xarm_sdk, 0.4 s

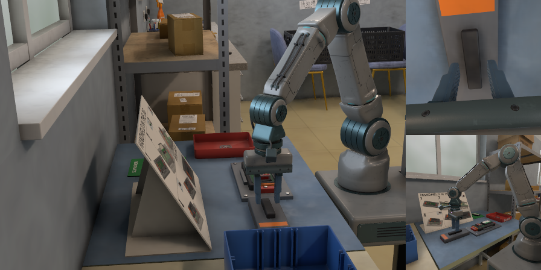R 403 261 877, 0 0 -100, 100 -3 0, 36. Base. Camera 646 1450 1432, -7 -95 -31, -100 8 -3
arm.set_servo_cartesian([402.7, 260.9, 876.9, -179.9, 0.1, 88.5])
arm.set_gripper_position(277)
base.move(0.0, 0.0, 0.0)

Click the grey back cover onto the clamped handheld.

arm.set_servo_cartesian([402.9, 258.4, 858.6, -180.0, 0.0, 88.5])
base.move(-0.1, 0.0, 0.0)
